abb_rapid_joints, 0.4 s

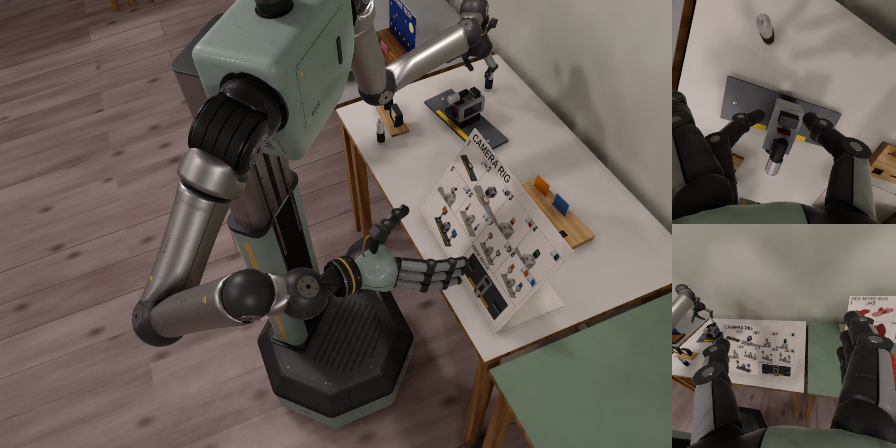R joints -20 43 46 139 -65 21 157, 418 -239 1309, 55 80 -23, 82 -57 0, 126, tips 0 -75 145, 23 74 147, 0 74 147, -23 74 147. L joints 0 11 52 98 42 -97 65, 283 658 949, 9 18 -98, 93 -38 2, 44, tips 0 31 144, 23 -102 129, 0 -30 146, -23 -102 129. Torso joints 926. Base. Camera 584 -762 2082, -33 52 -79, 91 41 -11
T_ROB_R: MoveAbsJ [-19.9,43.4,46.1,139.1,-65.1,21.3,157.2], vmax, fine, tool0;
T_ROB_R: g_MoveTo 126.1;
T_ROB_R: Set_thumb [0.0,-75.3,145.1];
T_ROB_R: Set_index [23.0,73.6,146.7];
T_ROB_R: Set_middle [0.0,73.6,146.7];
T_ROB_R: Set_ring [-23.0,73.6,146.7];
T_ROB_L: MoveAbsJ [0.1,11.1,51.6,97.8,42.1,-96.8,65.0], vmax, fine, tool0;
T_ROB_L: g_MoveTo 43.5;
T_ROB_L: Set_thumb [0.0,31.3,144.4];
T_ROB_L: Set_index [23.0,-102.2,129.4];
T_ROB_L: Set_middle [0.0,-29.9,146.1];
T_ROB_L: Set_ring [-23.0,-102.4,129.4];
Set_torso [925.9];
Set_base [0.0,0.0,0.0];

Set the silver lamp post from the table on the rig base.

T_ROB_R: MoveAbsJ [-20.0,43.4,46.2,139.2,-65.1,21.3,157.2], vmax, fine, tool0;
T_ROB_L: MoveAbsJ [14.5,26.4,56.2,66.4,43.2,-92.0,73.5], vmax, fine, tool0;
T_ROB_L: g_MoveTo 44.3;
T_ROB_L: Set_thumb [0.0,32.0,144.6];
T_ROB_L: Set_index [23.0,-102.4,129.3];
T_ROB_L: Set_middle [0.0,-30.2,146.2];
T_ROB_L: Set_ring [-23.0,-102.6,129.7];
